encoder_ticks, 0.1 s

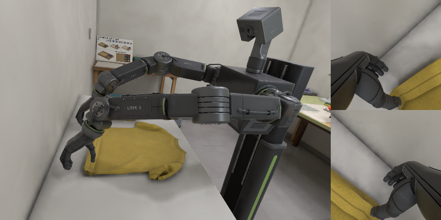R joints 98 17 -119 55 -88 51 -137, 694 -131 47, -15 0 -99, 99 0 -15, 55, tips 12 6 105, 18 73 105, 3 73 105, -11 73 102, -23 75 92. L joints 98 18 -119 56 92 -50 42, 694 140 46, -15 0 -99, -99 0 15, 55, tips 13 -6 104, 18 -73 105, 3 -73 105, -10 -73 102, -23 -75 91. Torso joints 628. Base. Camera 620 701 472, -28 -89 -37, -96 24 15
3158,2240,698,2677,1045,2623,489,55,12,6,105,18,73,105,3,73,105,-11,73,102,-23,75,92,3159,2251,694,2681,3096,1477,2531,55,13,-6,104,18,-73,105,3,-73,105,-10,-73,102,-23,-75,91,628,0,0,2048

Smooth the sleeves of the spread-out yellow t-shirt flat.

3212,2278,667,2788,962,2579,603,55,12,5,105,18,73,105,3,74,105,-11,73,102,-23,75,92,3212,2292,667,2792,3011,1520,2643,55,13,-5,104,18,-73,105,3,-73,105,-10,-73,102,-23,-75,91,628,0,0,2048
